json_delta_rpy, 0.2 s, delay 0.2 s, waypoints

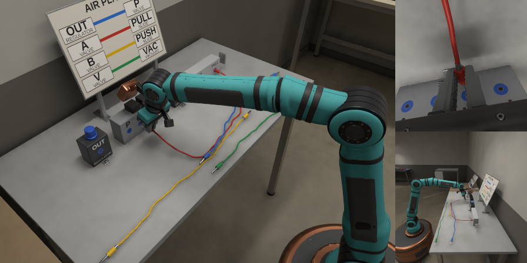R 843 191 919, 30 0 -95, 0 100 0, 12. Camera 174 725 1697, 47 -55 -69, -77 -64 -1

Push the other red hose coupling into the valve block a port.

{"arm": {"position": {"x": 20.6, "y": -0.1, "z": 0.8}, "rotation": {"roll": -0.1, "pitch": -0.2, "yaw": 0.3}, "grip": 0.00}}
